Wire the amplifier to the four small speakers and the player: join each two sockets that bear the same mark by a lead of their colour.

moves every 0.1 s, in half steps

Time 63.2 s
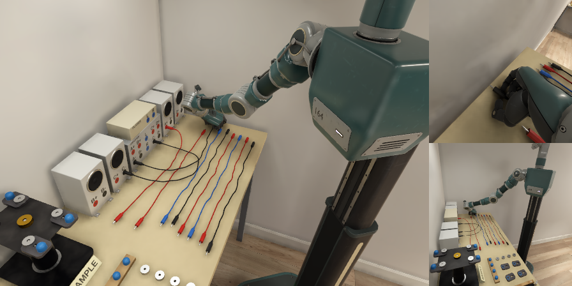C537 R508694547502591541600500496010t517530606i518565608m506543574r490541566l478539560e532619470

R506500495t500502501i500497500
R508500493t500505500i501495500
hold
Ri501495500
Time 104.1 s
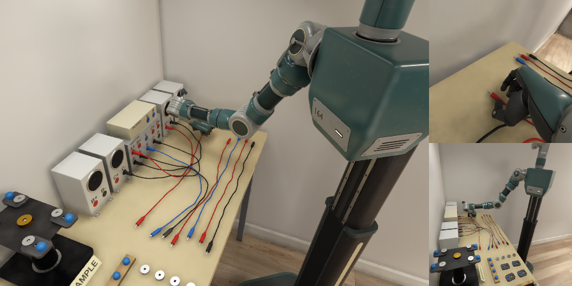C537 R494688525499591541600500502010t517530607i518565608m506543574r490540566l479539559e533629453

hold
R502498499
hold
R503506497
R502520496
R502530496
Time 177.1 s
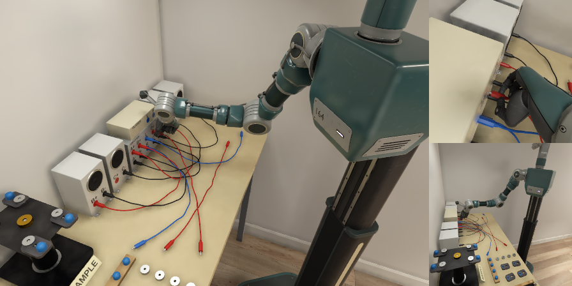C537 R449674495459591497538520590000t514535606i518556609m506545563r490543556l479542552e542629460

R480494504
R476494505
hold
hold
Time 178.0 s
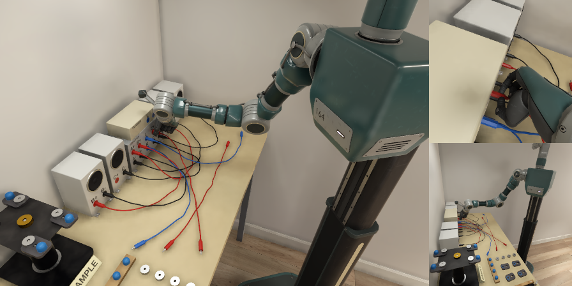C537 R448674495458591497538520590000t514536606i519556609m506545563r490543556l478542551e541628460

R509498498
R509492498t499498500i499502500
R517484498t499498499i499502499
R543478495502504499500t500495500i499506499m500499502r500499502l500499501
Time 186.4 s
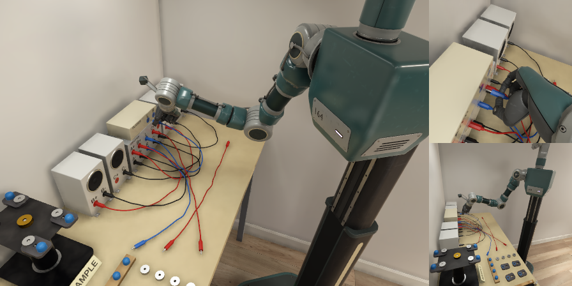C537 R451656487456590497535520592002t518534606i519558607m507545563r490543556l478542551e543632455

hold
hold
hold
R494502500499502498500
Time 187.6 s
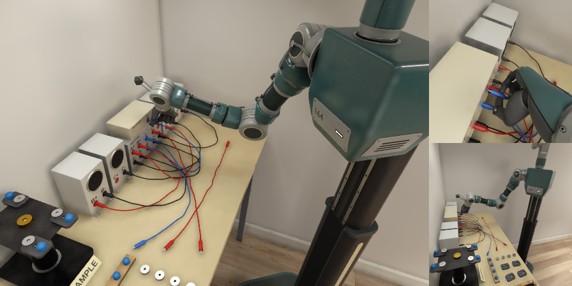C537 R448657487459591497537520591002t518534606i519558607m507545563r490543556l478542551e539630455

hold
R497498503t501507497i501493497m500500501r500499501l500499501
R491496505t502511494i502489494
R488496505t502513493i502487493
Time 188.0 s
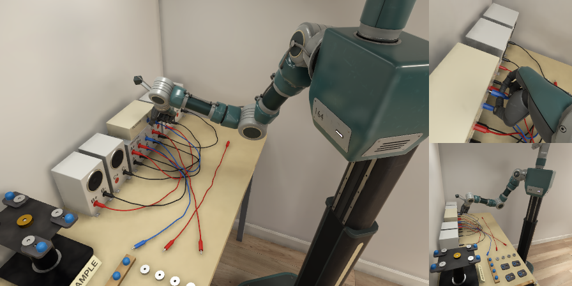C537 R447657488459591497537520591001t518535606i520557607m507545564r490542557l478541552e538630455

R484496503t502516491i502485491r500501500
R484496503t503518489i502482488m500500499r500501499l501501499
R481496503t504521487i503480485
R480496504t505523485i504478483
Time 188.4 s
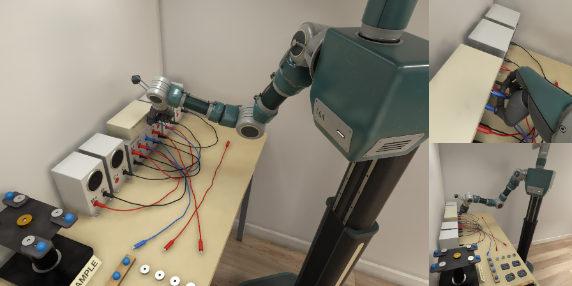C537 R445657488459591497537520591000t516536605i519557607m507545563r490543556l479542551e536629455

R477496504t506525483i505476481
R484496503t506526481i506475480
Rt506526482
hold
hold
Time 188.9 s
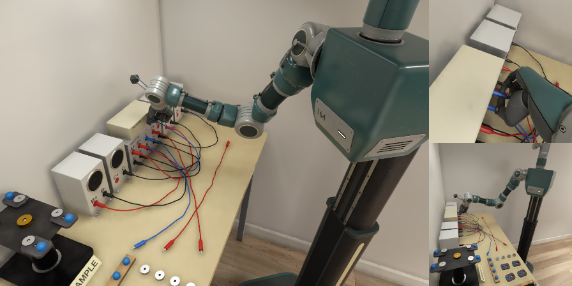C537 R445656489459591497537520590000t515537605i518557607m507544563r490543556l479542551e535629455

R497498500t503514492i503485491
R506500500t501500500i500499500
R509500498t500499500i500501500
R507498496t500499500i500502500
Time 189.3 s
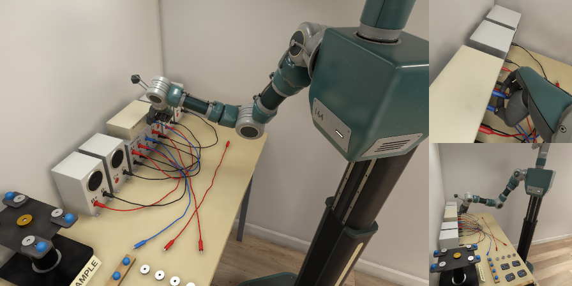C537 R445656489458591497537520591002t516535605i518559608m507544563r490543556l479542551e536629455

R509492498t500498500i500502500
R515484495t500497501e509498511
R535480480500496500500t500494501i499505499m500499504r500499502l500499503
R557482459500490500500t501496500m500500506r500498506
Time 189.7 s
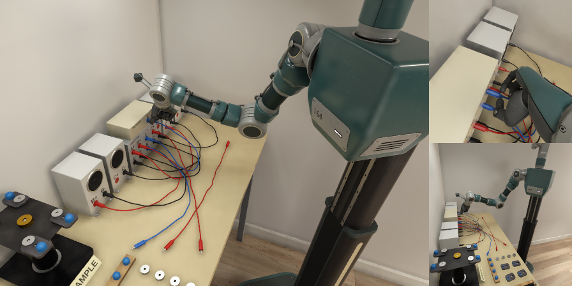C537 R450654486459591496535520591008t516531606i518562607m507544565r490542557l478541552e539630456

R571488433503478500500i499504500m500500506r500499505l501498506
R577494415504464499500m500500506r500499503l500499503
R571506404506454500500t501500501m500499505r500500502l500500503e597510506
R559512404506448500500m500500504r500500502l500500502e591502514
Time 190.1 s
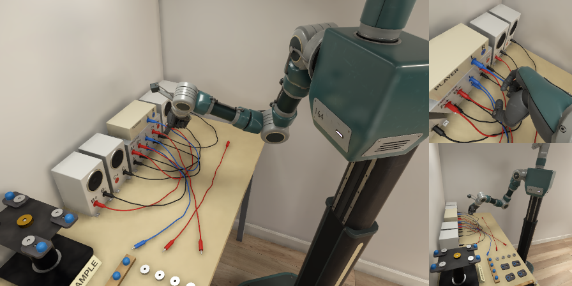C537 R464654469461591489510517598010t517529606i517565608m507543572r490541562l478540557e557634455

R549518407506446500500r500500502e583494516
R542520408506444500500r500500502e573490517
R538520409504444502500r500500502l500500501e564484522
R533522413504444502500e555482527
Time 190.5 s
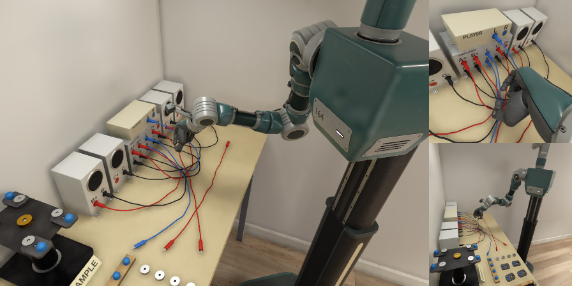C537 R472658450467592478472512595010t517529607i517565608m507544574r490541565l478540558e572632458

R530522416505442503500r500499501l500499501e546478529
R529524414504442505500r500499501e537476531
R526524414504442505500e527476535
R524526415504442505500e515476535
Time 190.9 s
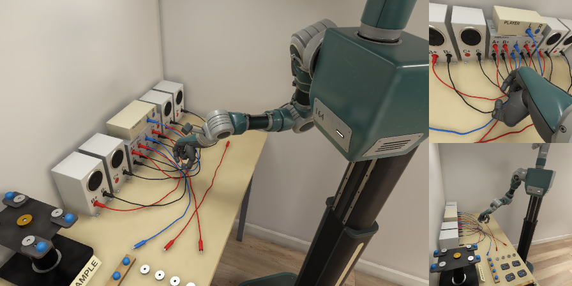C537 R478663432476592470436508576010t517529607i517565608m507544574r490540566l478539559e580628464

R524528415504442505500e506478534
R525530412501444504500e498480534
R526532411501444504500
R526532411501444507500
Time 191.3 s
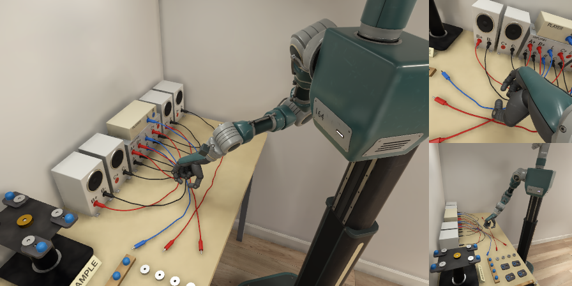C537 R483669414486592464411504545010t517529607i517565608m507544574r490540566l478539559e579624470

R529534409501444507500
R531538407500446506500
R535544403500448506500e464504505
R537550402500452506500e464510495
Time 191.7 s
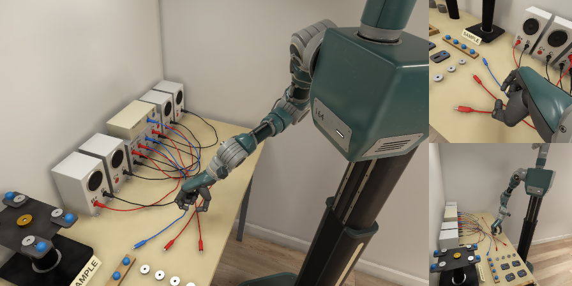C537 R490678395497592462400500508010t517529607i517565608m507544574r490540566l478539559e574624471

R539554411500462506500
R538552422500474503500
R532542446498486501500
R521528466
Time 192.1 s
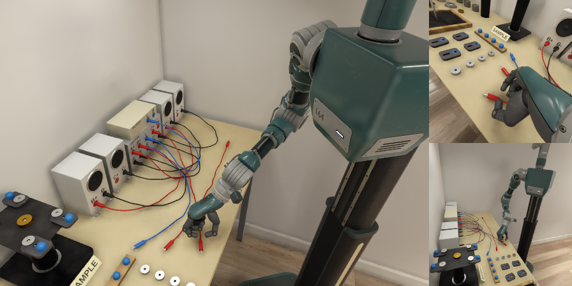C537 R497687381501592461400498492010t517529607i517565608m507544574r490540566l478539559e573628465

R509514486500500500500
hold
hold
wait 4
R499500498
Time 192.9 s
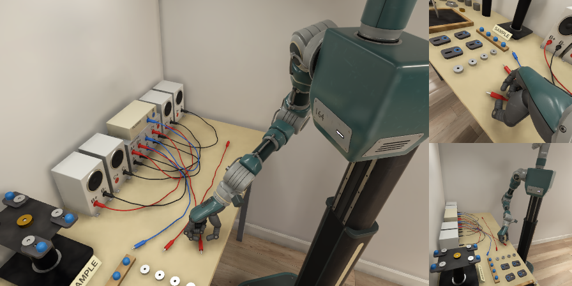C537 R498688380501592461400498492010t517529607i517565608m507544574r490540566l478539559e574629464

hold
hold
hold
R497514500
R492526499500498500500
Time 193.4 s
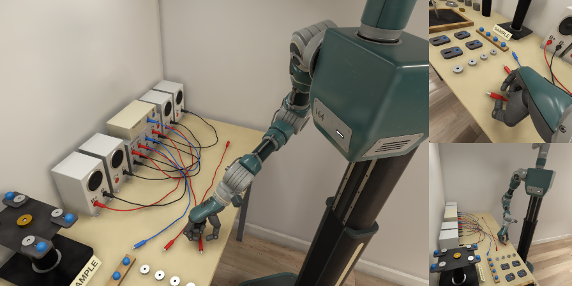C537 R497689380501592461400498492010t517529607i517565608m507544574r490540566l478539559e573629463

R493532498
R497526497
R502516499
hold
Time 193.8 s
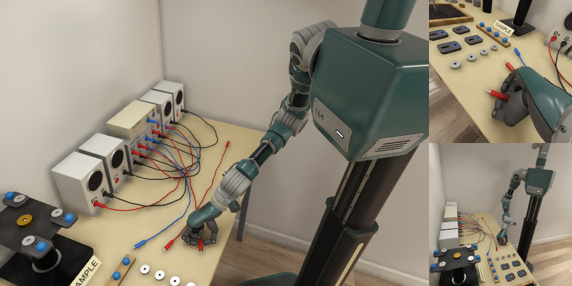C537 R496694380502592461400498491010t518530606i517565608m507544574r490540566l478539559e572630462

hold
hold
R502504499t500504500i501495500
hold
R500504497i501495500
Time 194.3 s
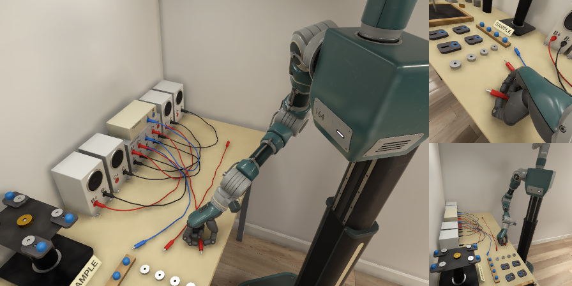C537 R496694380502592461400498491005t518533606i518561608m507544574r490540566l478539559e572630462

Ri500495500
R502502499t499502500i500495500
R502500499t499497500i499500500
R497492503t500501499i501498498r500500499
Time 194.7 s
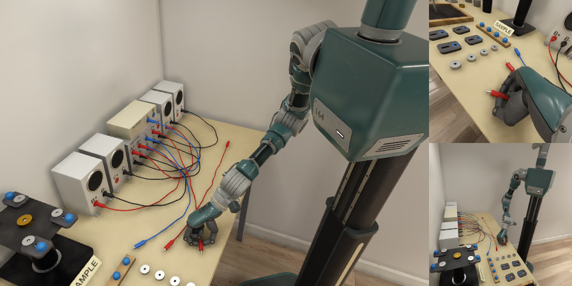C537 R496694380502592461400498491004t518532606i518558608m507544574r490540566l478539559e572630462

R491482505502502499500t500505497i501495496m500500497r500500497l501500497
R479466513500510500500i501494497
R470456518500520500500t500503499i500497499m500500497r500500497e504498502
R464454526500530503500m500500497r500500497l501501498
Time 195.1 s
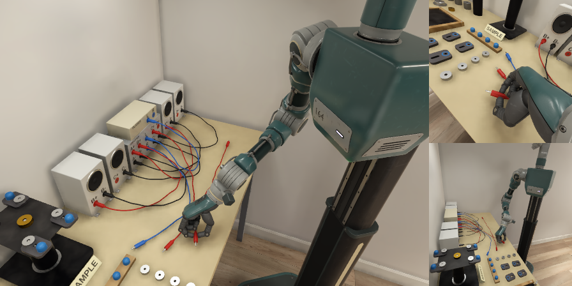C537 R491687383498592461400498501002t518534606i519557607m507544571r490540562l479539556e572630463

R461460531500536503500m500500497l501501498
R462470536501540502500t500503499i500496499m500500497r500500497l500500498
R462476536501540502500m500500497r500500497l500500498
R464480534501540502500t500503498i501495498m500500497l500500498
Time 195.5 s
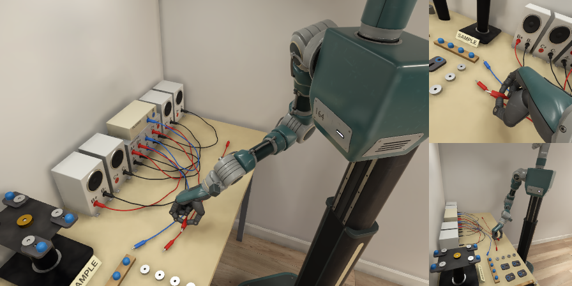C537 R483681391486592463404497528002t518534606i518557608m507544567r491540559l479540554e577632456

R465484533501540502500i500496498m500500497r499501498l500501498
R467490532503540503500i501496498m500500497e509516450
R468492530503540503500t500502499m500501498l500501499e495512464
R469494532503540503500r500501499l500501499e483510475
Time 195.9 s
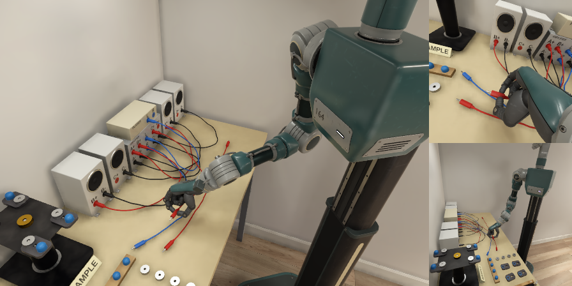C537 R475679398475592469416495554002t518534606i519557608m507545563r490541558l479541552e579635446

R469494532501540502500e474510483
R471498531501540502500i500497498r500502499e469510482
R470496529501540502500e463510485
R470498529503540503500e454506492
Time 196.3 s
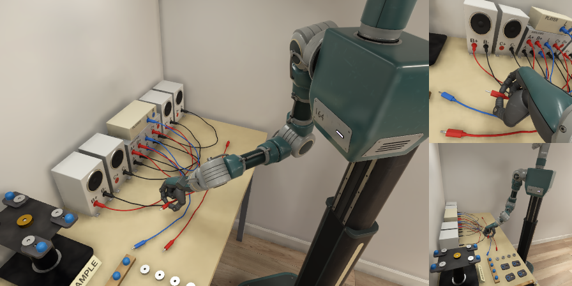C537 R469678405467592478435495575002t518534606i518557607m507545563r490543557l478541551e573637443

R471498531503540503500e446504496
R471500531503540500500e447504491
R470500529503540500500e446504486
R468500528503540500500e443504483
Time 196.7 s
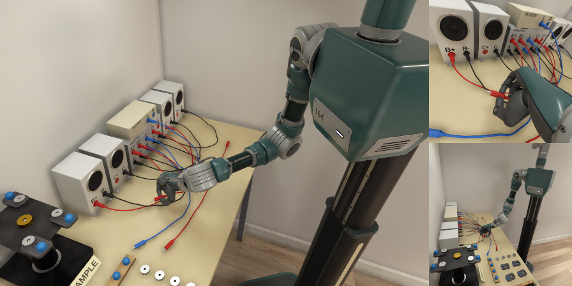C537 R462678412461591490459492591002t518534606i518557607m507545563r490543557l478541551e562638441

R467500529503540500500e439500484
R465502527503540500500e442500476
R464502529503540500500e439496476
R464504529501540502500e435492477
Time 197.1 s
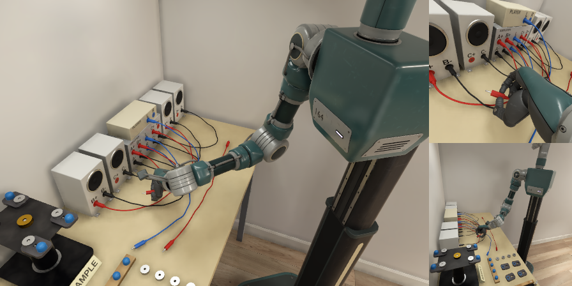C537 R454679419460591503486491599002t518534606i518557607m507545563r490543557l478541551e550638436

R461504528503540500500e435490471
R458508528503540500500e436490460
R454510529503540500500
R450512530503540500500
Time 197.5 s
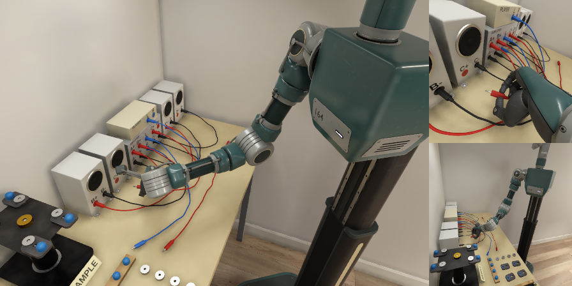C537 R445681426462591515515490598002t518534606i518557607m507545563r490543557l478541551e537636429

R444512530503538500500
R444514527503530500500t501504498i501496498
R449516523500522500500i501495498
R463514519500512500500t501506497i501494497
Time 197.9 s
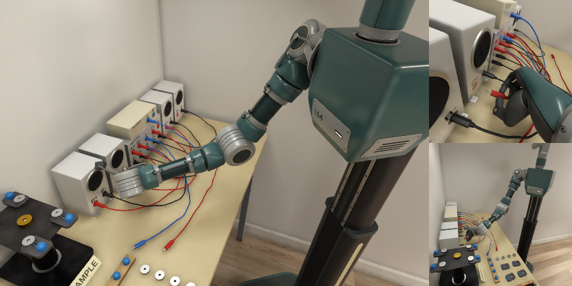C537 R434685431466591523534489593002t518534606i519557607m507545563r490543557l478541551e521629421

R476508512i501493497
R491504505i501494497m500500499r500501499
Rt500502499i500497499
hold
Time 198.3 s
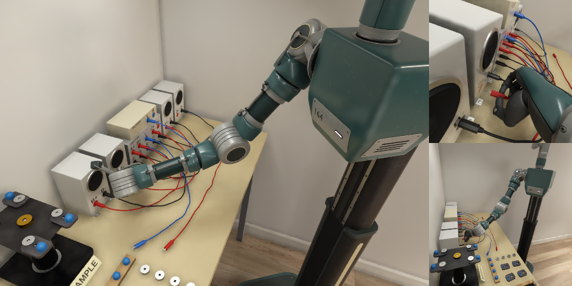C537 R432686433466591524535489593002t518534606i518557608m507545562r490543556l478541551e517627420

Rm500500501
R502498499
hold
R498498501500502500500
R493500504500506500500
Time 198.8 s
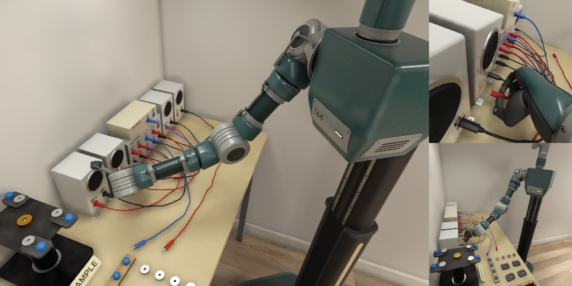C537 R431686433466591524535489593002t518534606i518557608m507545563r490543556l478541551e517626420

R488500505498508501500
R489498502
R493498501
R496496501i501497498r500499501
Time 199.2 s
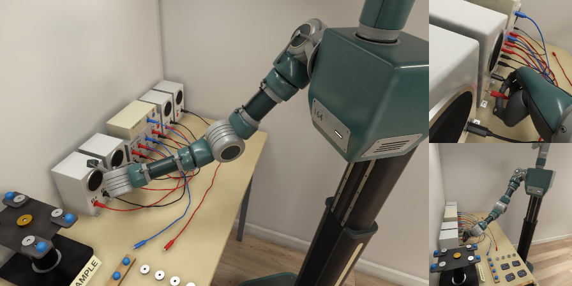C537 R429686434467591524538489592002t518534606i518557608m507545563r490543556l478541551e513624418

R498498501
hold
R500498500
hold
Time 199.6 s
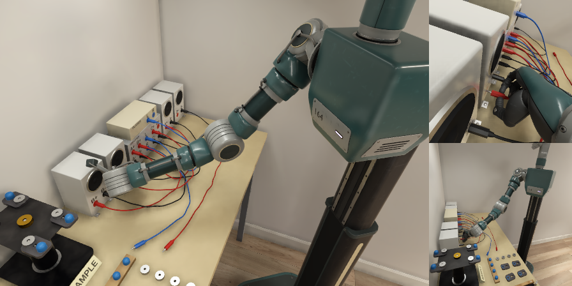C537 R428686434467591524538489592002t518534606i519557608m507545563r490542557l478541551e512623418

hold
R496496501t501507496i501492496m500499501r500500501l500500501
R490496504t502514492i503486492m500499502
R487496503t503521487i504480486m500500501
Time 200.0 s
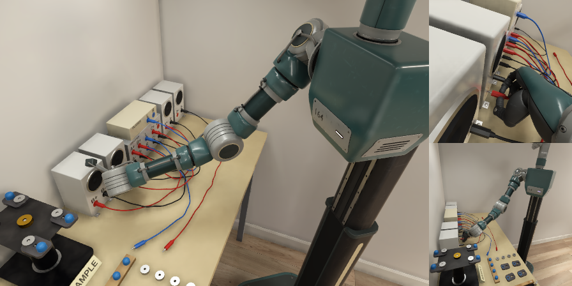C537 R427686434467591524538489592001t517535605i519557607m507544564r490542558l478541552e511623418

R484496503t504524484i505477483m500501499r500500499
R483496504t505527481i506476480l500500499
R481494506501500502500r499501498
R480492507t505526482
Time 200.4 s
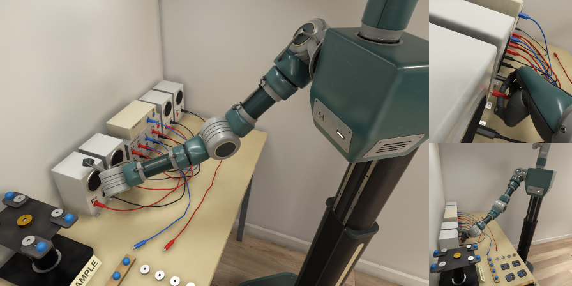C537 R426686434467591525539489592000t516536605i519557607m507545564r490543557l478541552e508620417

R475492508m500500499
hold
hold
hold
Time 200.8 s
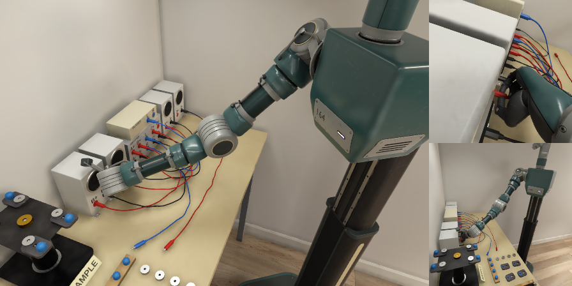C537 R425686435467591525539489592000t515537605i518557607m507545563r489543556l478541551e506618416

hold
R496494501t503514492i503485491
R506496500t500499500i500499500
R507496499i500501500
R507496499t500498500i500501500
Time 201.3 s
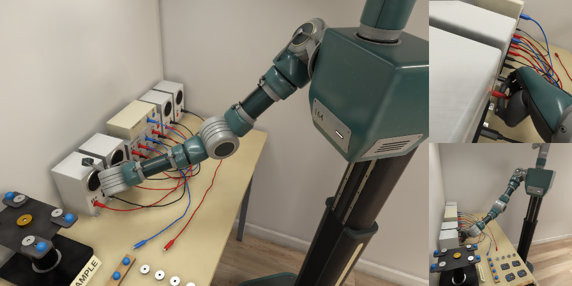C537 R425686435466591525539489592002t515535605i518558608m507545563r489543556l478541551e508620417

R510490496t500498499i500502499
R515482493t500497500i500502500
R534476481500494500500t501494500i499506500m500499504r500498503l500500501
R556476470500486500500t501496501i499505500m500498507r501497504l501498505
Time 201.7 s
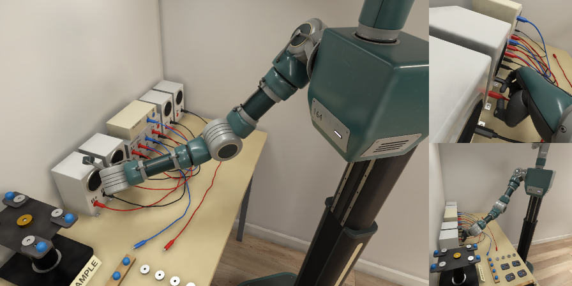C537 R427683433466591524537489592007t515531605i518561608m507545563r489543556l478541551e513624419

R575478456497470500500t502498501m499499508r500498507l501499504
R582478445496456501500i500501500m499500507r500499505e606554549
R581484441496448501500r500499503l501499503
R571490438497444500500r500500502
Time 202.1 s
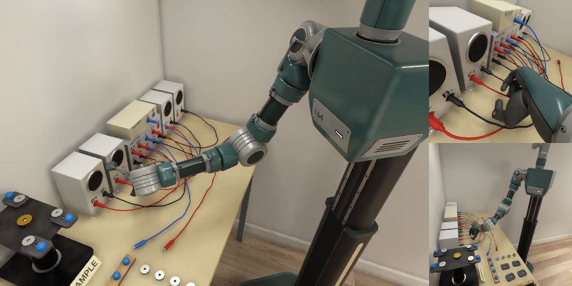C537 R443679423461591512511492599010t517529606i518565608m506544572r490540563l478540556e534635427

R563496438496442498500m500500502r500500502l501499503
R557500435496442498500r500500502l500500502
R551504434496442498500r500500502e552502553
R550508433496442498500l500500501e540498552
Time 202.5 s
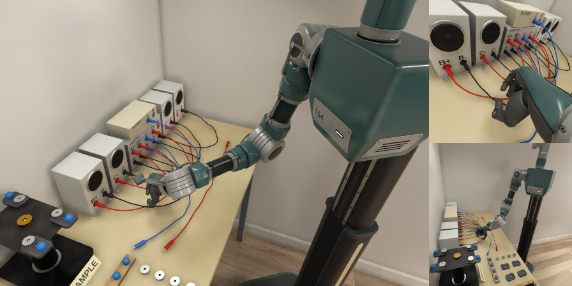C537 R454678409461592494471494595010t517529606i518565608m506543574r490540565l479539559e548638437

R549510431496444498500e533496551
R549514428496444498500e528494545
R549516426496444498500e520492538
R552522423496446498500e515492532
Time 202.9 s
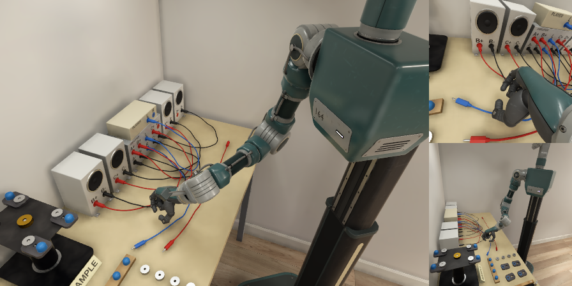C537 R464681394468592477435497576010t517529606i518565608m506544574r490540566l479539559e554636446

R552526426496454498500e511496519
R550528433497464497500e509498508
R539526450499480498500e509502495
R526518469
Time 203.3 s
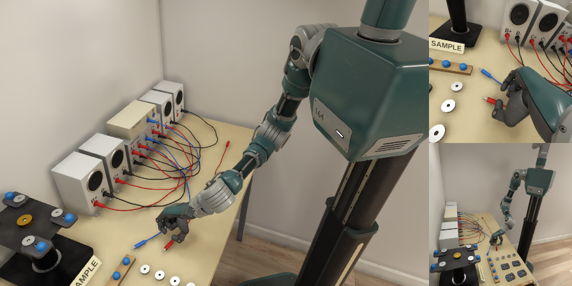C537 R474687380477592468418499557010t517529606i518565608m506544574r490540566l479539559e556636447

R514510485
hold
hold
hold
hold
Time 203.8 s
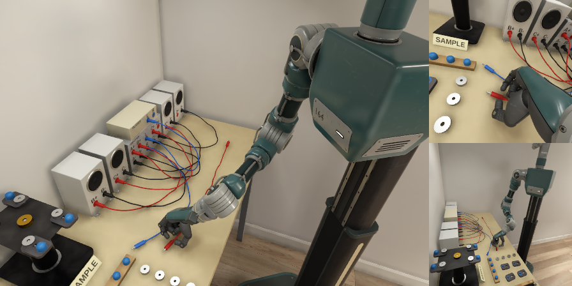C537 R475688378477592468418499557010t517529606i518565608m506544574r490540566l479539559e557637446

R497512503
R492526507
R492530507
R498526501
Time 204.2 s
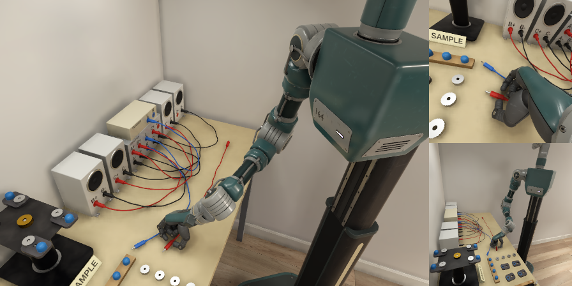C537 R473693380477592468418499557010t517529606i518565608m506544574r490540566l479539559e556637446

hold
R504506499
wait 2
Rt500502500i500497500
R500502497t500505500i500495500
